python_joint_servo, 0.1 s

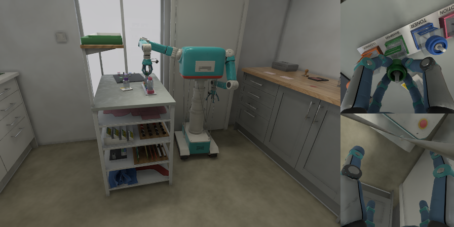R joints -34 7 -26 122 -6 -87 28, 130 -214 579, -1 0 -100, 98 -21 -1, 126, tips 0 -73 123, 72 0 123, 0 72 123, -72 0 123. L joints 86 102 98 107 74 85 17, -237 553 984, 0 0 -100, -89 -46 0, 26, tips 0 19 122, 20 0 122, 0 -21 122, -20 0 122. Torso joints 390. Base. Camera -1876 575 1356, 90 -13 -42, -13 -99 2
right.servo_j([-0.588, 0.123, -0.451, 2.122, -0.108, -1.511, 0.494])
right.gripper.move(0.126)
right.move_thumb(0.000, -0.073, 0.123)
right.move_index(0.072, 0.000, 0.123)
right.move_middle(0.000, 0.072, 0.123)
right.move_ring(-0.072, 0.000, 0.123)
left.servo_j([1.501, 1.787, 1.709, 1.866, 1.294, 1.489, 0.299])
left.gripper.move(0.026)
left.move_thumb(0.000, 0.019, 0.122)
left.move_index(0.020, 0.000, 0.122)
left.move_middle(0.000, -0.021, 0.122)
left.move_ring(-0.020, 0.000, 0.122)
torso.move(0.390)
base.move(0.000, 0.000, 0.000)

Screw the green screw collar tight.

left.servo_j([1.523, 1.787, 1.691, 1.866, 1.293, 1.487, -0.167])
left.gripper.move(0.012)
left.move_thumb(0.000, 0.003, 0.114)
left.move_index(0.000, 0.000, 0.111)
left.move_middle(0.000, 0.000, 0.111)
left.move_ring(0.001, 0.000, 0.111)
